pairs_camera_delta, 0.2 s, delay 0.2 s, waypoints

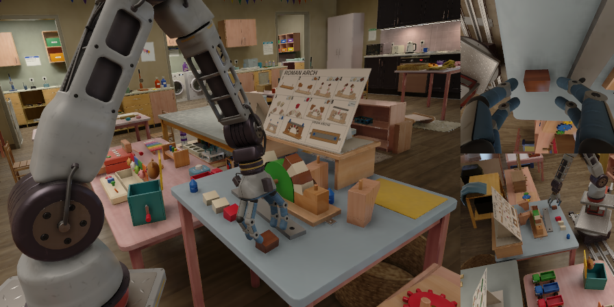R 90 189 749, 23 97 12, 79 -26 55, 62, tips 18 -38 147, 18 40 147, -18 39 147, -18 -39 147. Base. Camera 472, -9 -95 -31

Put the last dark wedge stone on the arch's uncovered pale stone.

position x=+2 y=+24 z=+8 rotation rx=-0.5 ry=-0.1 rz=-0.2 grip=-15 thumb thumb_x=+0 thumb_y=+8 thumb_z=+0 index index_x=+0 index_y=-8 index_z=+0 middle middle_x=+0 middle_y=-8 middle_z=+0 ring ring_x=+0 ring_y=+8 ring_z=+0 | base forward=+0 left=+0 turn_left=+0.0
